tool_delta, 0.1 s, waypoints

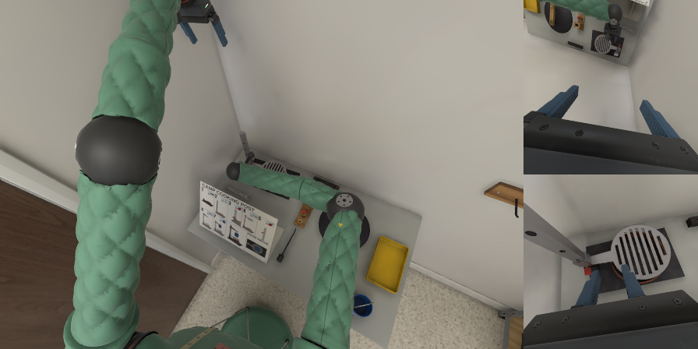R -156 1056 655, 27 80 54, 90 -1 -44, 38. L -213 409 736, 16 98 11, -90 9 43, 110. Base. Camera 1222, -9 86 50, 99 11 0

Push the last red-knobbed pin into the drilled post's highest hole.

R492568508499473501500 L499498501500500500500 B500500500
